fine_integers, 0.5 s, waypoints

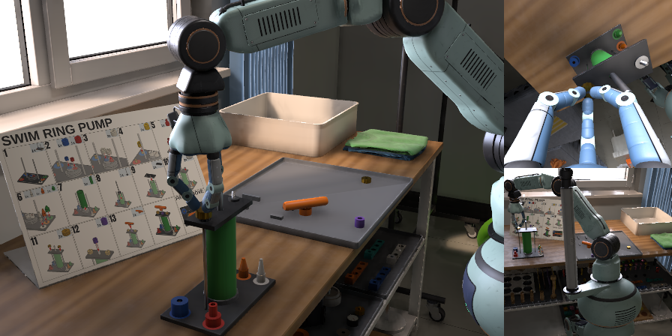R 468 347 210, -1 -2 -100, -93 -36 2, 9, tips 0 -13 146, 11 6 146, -10 6 146. Base. Camera 119 1156 565, 30 -90 -32, -95 -31 0
46819,34723,20985,25732,-17610,118,889,0,-1277,14619,1131,583,14611,-1038,570,14581,0,0,0

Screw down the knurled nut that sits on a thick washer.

46879,34695,20478,13389,-28259,341,0,0,-486,14271,96,99,14096,-60,29,14064,3,-6,-1
